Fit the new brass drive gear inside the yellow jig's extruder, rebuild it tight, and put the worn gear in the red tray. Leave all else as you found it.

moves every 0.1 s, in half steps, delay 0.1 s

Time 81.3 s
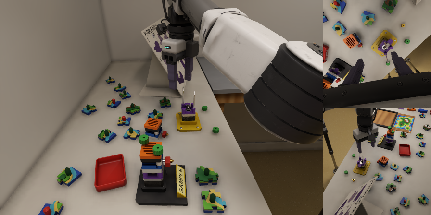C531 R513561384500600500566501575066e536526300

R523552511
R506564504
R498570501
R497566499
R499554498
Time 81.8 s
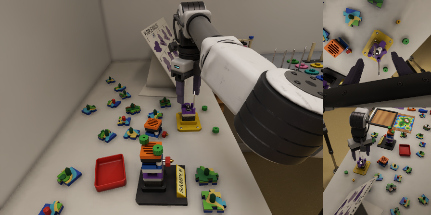C531 R517576386499600500571501571066e534533300

R500540500
R500524500
R500514500
hold
hold
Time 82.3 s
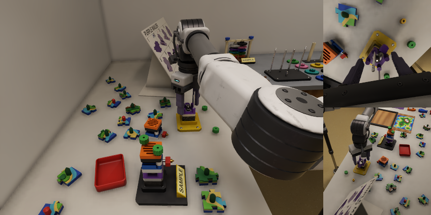C531 R517585386500600500571500571066e533538298

hold
R500500500500500500460
R500500500500500500460
R500500500500500500460
R500500500500500500460
R500500500500500500490
R500500500500500500490
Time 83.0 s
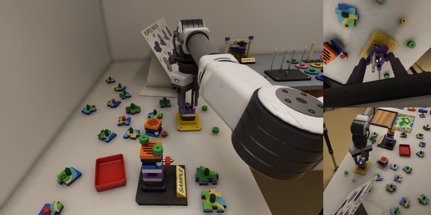C531 R517585386500600500571500571053e533538298

R500498500500500500490
R500492500
R500482500
R500468500
R500458500
R500452500
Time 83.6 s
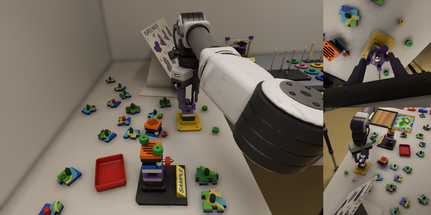C531 R517579386500600500571500571053e534536299

R500450500
R500450500
R500452500
R502456499e503486509
R500466500
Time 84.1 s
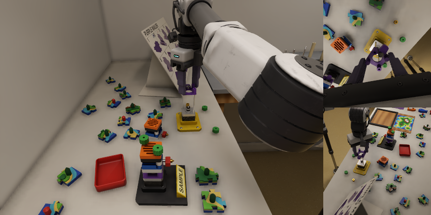C531 R517566386500600500571500571053e535529300

R500482500
hold
hold
hold
R497502486
R495502466
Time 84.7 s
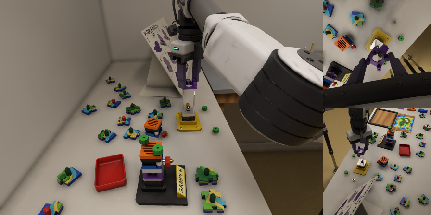C531 R517563386500600500571500571053e535528301

R493500435e521480436
R490502413e530478414
R490514406
R491534415
R492566437
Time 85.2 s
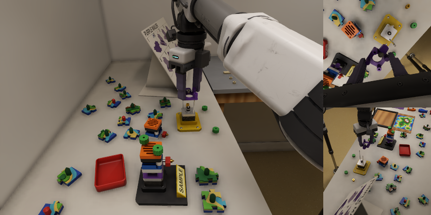C531 R516564368499600500571500571053e541526284

R494590462
R496592482
R497578492
R499568498
R500560500
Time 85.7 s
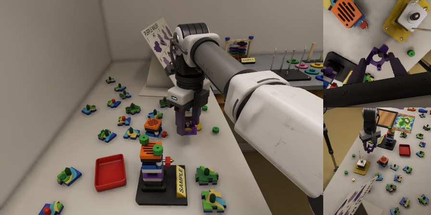C531 R514585358500600500571500571053e542537274

R500544500
R500528500
R500516500
R500512500
R500508500
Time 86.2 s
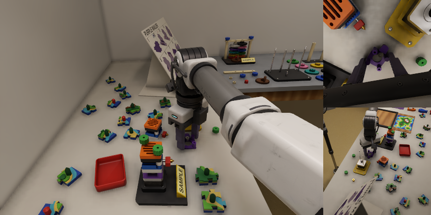C531 R514596358500600500571500571053e542542273

hold
hold
R500500500
hold
hold
hold
R500500500500500500513
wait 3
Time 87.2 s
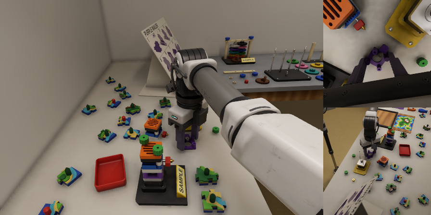C531 R514596358500600500571500571059e542542273

R500494500
R500480500
R500460500
R500438500
R501422502
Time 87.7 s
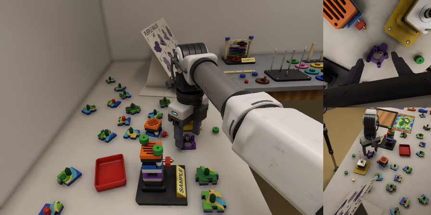C531 R514592358500600500571500571066e542540273

R502414506
R503412514499502498500
R504412526499504498500
R508422548500504500500
R510444581500506500500
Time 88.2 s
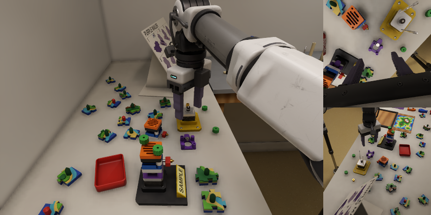C531 R515569361500600500572500570066e543528278

R512470599500510500500
R512496599500510500500
R509520577500506500500
R504546543e484526533
R501566515
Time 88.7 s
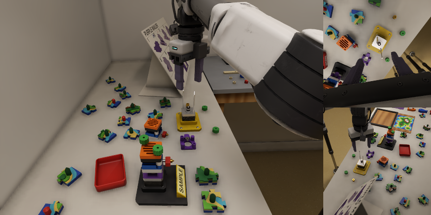C531 R517562384500600500576500565066e537523299

R499572503501502502500
R500570500
R500560500
R497546499
R499528498
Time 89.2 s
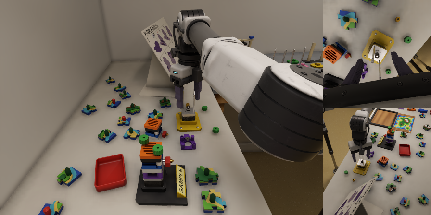C531 R517580386500600500577501564066e535532299

R500514500
R500506500
hold
hold
hold
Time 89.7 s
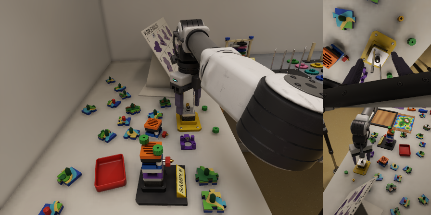C531 R517585386500600500577501564066e534534298

R501500502500500500460
R500500500500500500460
R500500500500500500460
hold
R500500500500500500460
R500500500500500500464
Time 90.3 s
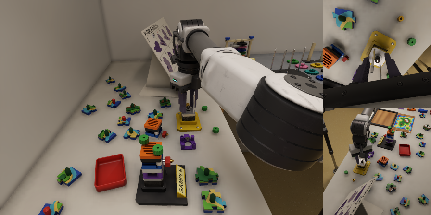C531 R517585386500600500577500564029e534534298

hold
hold
R500496500
R500488500
R500474500
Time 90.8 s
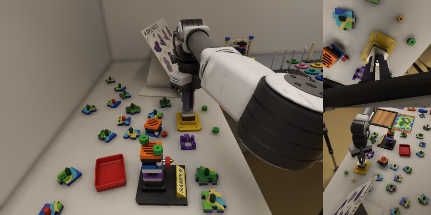C531 R517584386500600500577500564010e534534298

R500458500
R500442500
R502430499
R499428498
R497436497499498498500
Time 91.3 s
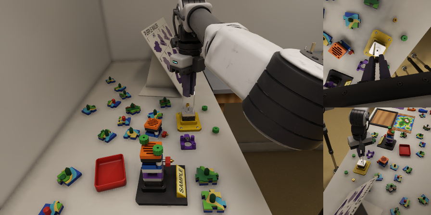C531 R517570386500600500577500564010e536528299

R485450488499494498500
R464466468500486500500
R440480446500476500500
R423490433500470500500
R416498425500468500500
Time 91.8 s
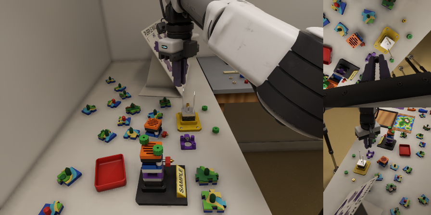C531 R508559377500600500568500574010e538522297

R413504421501466502500
R410508420501466502500
R411510422500466500500
R413516423498466501500
R413522423498466501500
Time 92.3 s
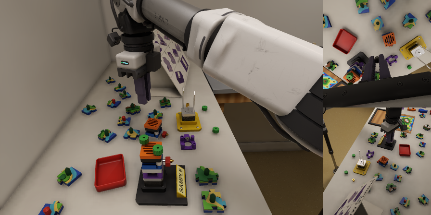C531 R484561356501600500541499591010e540524289

R414532425501466502500
R419546428501468502500
R431562439499474503500
R448578458499482503500
R468582475500488500500
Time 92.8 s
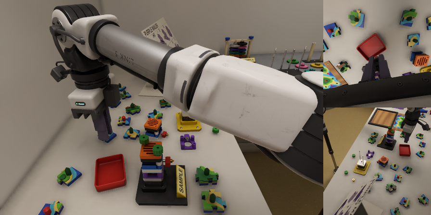C531 R463573337500600500514500599010e538530289

R485568488
R497544497
R503522501
R501506502
hold
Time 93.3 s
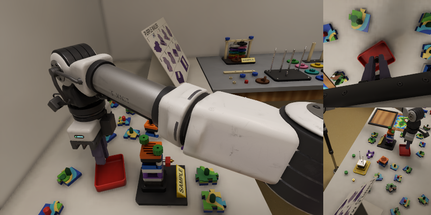C531 R461586335500600500510500599010e536537287

hold
R501510502
R500520500
R500530500
R500534500e496526495
R500526500e500518494
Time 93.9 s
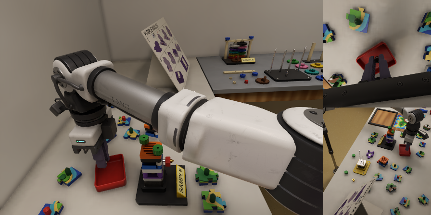C531 R461590335500600500510500599010e536539287

R500516500e501510496
R500512500
R500512500
hold
hold
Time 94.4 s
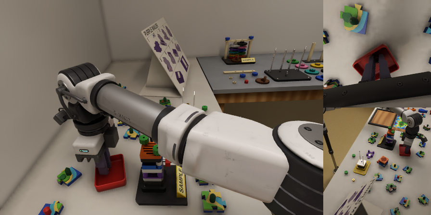C531 R461596335500600500510500599010e536543286

hold
R500502500
R500506500
R500508500
R500500500
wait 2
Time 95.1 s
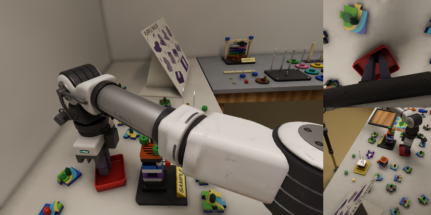C531 R461596335500600500510500599010e536543286

hold
hold
hold
R500500500500500500514
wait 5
R500496500
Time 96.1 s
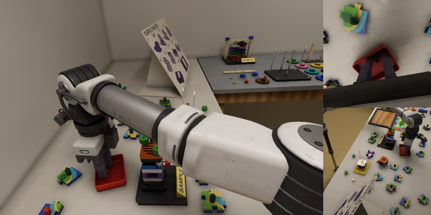C531 R461596335500600500510500599024e536543286

R500482500
R500464500
R500442500
R501428502
R504422505500502500500
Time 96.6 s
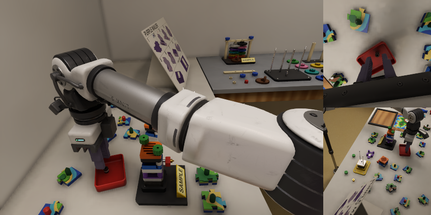C531 R461586335500600500510500599024e536539287

R509422509500506500500
R518424522498512501500
R529428537498520501500
R541438554500528500500
R549450564500534500500
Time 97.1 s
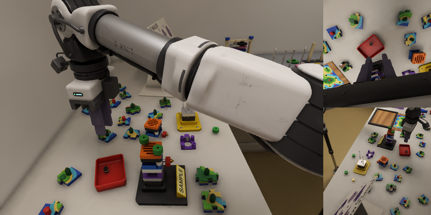C531 R466566342500600500522500598024e537529291

R556462572500538500500
R562472579499542498500
R566480585499546498500
R567486587500546500500
R570492591500548500500
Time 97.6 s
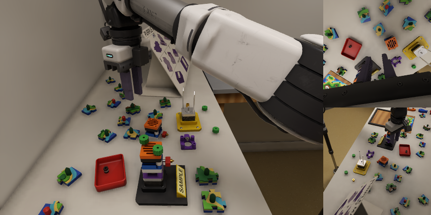C531 R482557363500600499557501582024e538524296

R573498592500550500500
R573504594500550500500
R571510594501550497500
R571518592501550497500
R570526591500548500500
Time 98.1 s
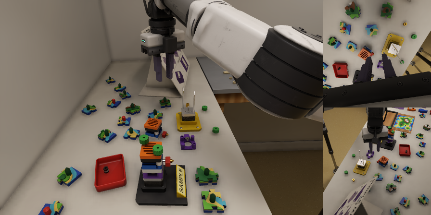C531 R501558388500600500588500547024e536523307

R569540587500546500500
R563556580500544500500
R549576566500536500500
R538590551500526500500
R523590530502516499500e488552515
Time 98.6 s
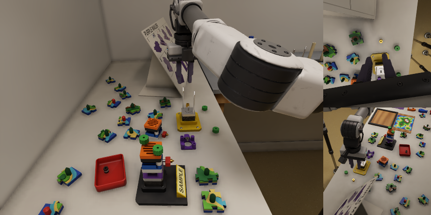C531 R517573409500600499600500509024e534529321

R511582513
R501566502
R499548498500500500500
R500526500
R500508500
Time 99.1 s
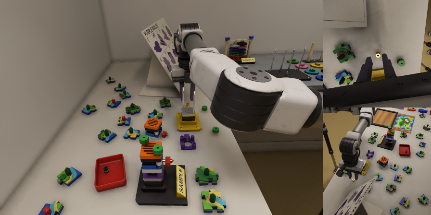C531 R519591412500600500600500504024e532540323

hold
hold
R502516499
R504530499
R502532499
R500524500
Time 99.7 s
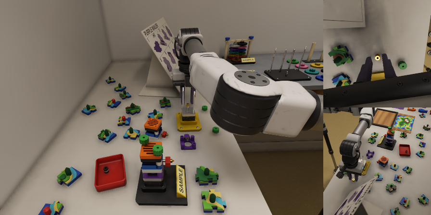C531 R520595411500600500600500504024e531542322

R500514500
hold
hold
R500504500500500500476
hold
hold
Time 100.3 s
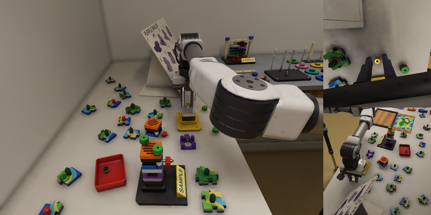C531 R520598411500600500600500504023e531543322

hold
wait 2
R497496499
R497480499
R500454500
R501432502
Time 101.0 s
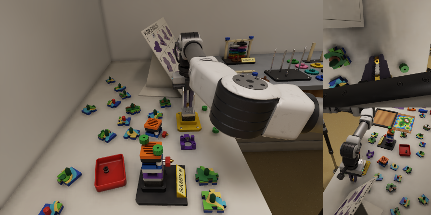C531 R520596411500600500600500504010e531543322

R502420499
R501418497500498500500
R499414492500494500500
R499412484500488500500
R496418463500474500500
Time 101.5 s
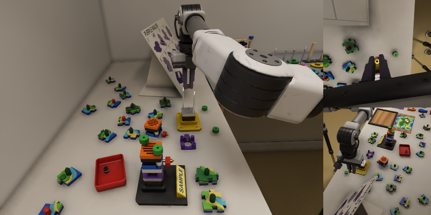C531 R520575411500600500600500506010e533532323

R494432439499454498500
R492456418499440498500
R491482408500434500500e508486415
R492508418500442500500
R494530445499460498500
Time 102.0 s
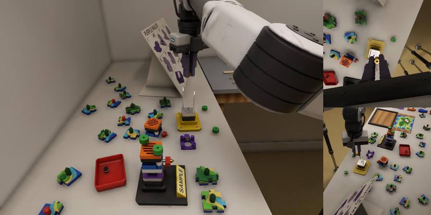C531 R518560393499600500588500548010e536523308

R496546474499480498500
R497558492
R499562498
R500558500500500500500
R500546500
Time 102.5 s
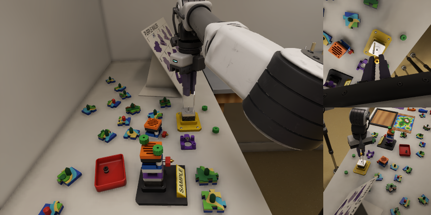C531 R518572386500600500577500564010e536528299

R500530500
R500516500
hold
hold
hold
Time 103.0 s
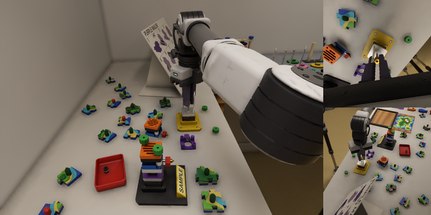C531 R518580386500600500577500564010e535532298

R500502500
R500506500
R500510500
R498512501
R498512501
R501510502
